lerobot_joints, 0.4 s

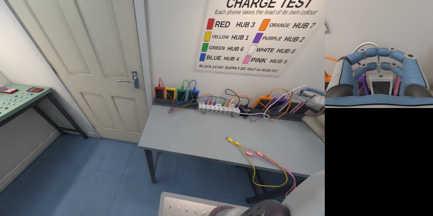R joints 52 59 77 -61 -64 128, 934 -535 1061, 100 -1 -1, -1 -100 -1, 0, tips 19 -9 130, 18 5 130, -18 11 130, -18 -12 130. Torso joints 438. Base. Head 9 42. Camera 282 202 1415, 73 11 -67, 15 -99 0
{"j1.pos": 52.1, "j2.pos": 58.5, "j3.pos": 77.2, "j4.pos": -60.6, "j5.pos": -63.9, "j6.pos": 128.2, "grip.pos": 0, "thumb_x.pos": 18.5, "thumb_y.pos": -8.8, "thumb_z.pos": 130.3, "index_x.pos": 18.4, "index_y.pos": 4.6, "index_z.pos": 130.4, "middle_x.pos": -18.4, "middle_y.pos": 11.4, "middle_z.pos": 129.6, "ring_x.pos": -18.4, "ring_y.pos": -12.2, "ring_z.pos": 129.7, "t1.pos": 437.7, "forward.pos": 0.0, "left.pos": 0.0, "turn_left.pos": 0.0, "pan.pos": 8.6, "tilt.pos": 42.4}

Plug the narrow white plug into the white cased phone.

{"j1.pos": 51.8, "j2.pos": 60.1, "j3.pos": 75.7, "j4.pos": -59.4, "j5.pos": -63.9, "j6.pos": 127.2, "grip.pos": 0, "thumb_x.pos": 18.5, "thumb_y.pos": 4.9, "thumb_z.pos": 120.0, "index_x.pos": 18.4, "index_y.pos": -16.2, "index_z.pos": 114.0, "middle_x.pos": -18.4, "middle_y.pos": -8.7, "middle_z.pos": 116.1, "ring_x.pos": -18.4, "ring_y.pos": 8.3, "ring_z.pos": 115.4, "t1.pos": 437.8, "forward.pos": 0.0, "left.pos": -0.2, "turn_left.pos": 0.0, "pan.pos": 8.6, "tilt.pos": 42.4}
